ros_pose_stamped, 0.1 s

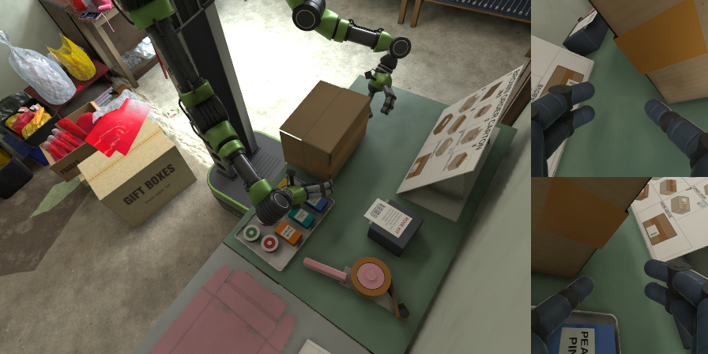R 567 -197 79, 44 83 -34, 75 -14 65, 44, tips 0 -32 146, 12 30 146, -12 30 146. L 581 163 80, 38 -86 -34, -76 -9 -64, 44, tips 0 31 146, 12 -30 147, -12 -30 146. Base. Camera 849 -660 1007, -42 35 -84, 80 57 -16
right_pose: {position: {x: 0.5675, y: -0.1971, z: 0.0793}, orientation: {x: -0.497, y: -0.649, z: -0.568, w: 0.093}}
right_gripper: {position: 0.0445}
right_thumb: {thumb_x: 0.0000, thumb_y: -0.0315, thumb_z: 0.1455}
right_index: {index_x: 0.0115, index_y: 0.0301, index_z: 0.1461}
right_middle: {middle_x: -0.0115, middle_y: 0.0299, middle_z: 0.1464}
left_pose: {position: {x: 0.5808, y: 0.1628, z: 0.0803}, orientation: {x: 0.474, y: -0.666, z: 0.564, w: 0.115}}
left_gripper: {position: 0.0441}
left_thumb: {thumb_x: 0.0000, thumb_y: 0.0312, thumb_z: 0.1457}
left_index: {index_x: 0.0115, index_y: -0.0303, index_z: 0.1469}
left_middle: {middle_x: -0.0115, middle_y: -0.0295, middle_z: 0.1462}
base: {forward: 0.0000, left: 0.0000, turn_left: 0.000}

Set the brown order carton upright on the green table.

right_pose: {position: {x: 0.5551, y: -0.1953, z: 0.0964}, orientation: {x: -0.385, y: -0.661, z: -0.642, w: 0.044}}
right_gripper: {position: 0.0447}
right_thumb: {thumb_x: 0.0000, thumb_y: -0.0313, thumb_z: 0.1455}
right_index: {index_x: 0.0115, index_y: 0.0300, index_z: 0.1466}
right_middle: {middle_x: -0.0115, middle_y: 0.0305, middle_z: 0.1463}
left_pose: {position: {x: 0.5680, y: 0.1615, z: 0.0973}, orientation: {x: 0.363, y: -0.678, z: 0.636, w: 0.067}}
left_thumb: {thumb_x: 0.0000, thumb_y: 0.0311, thumb_z: 0.1457}
left_index: {index_x: 0.0115, index_y: -0.0299, index_z: 0.1467}
left_middle: {middle_x: -0.0115, middle_y: -0.0298, middle_z: 0.1463}
base: {forward: 0.0002, left: 0.0000, turn_left: 0.000}
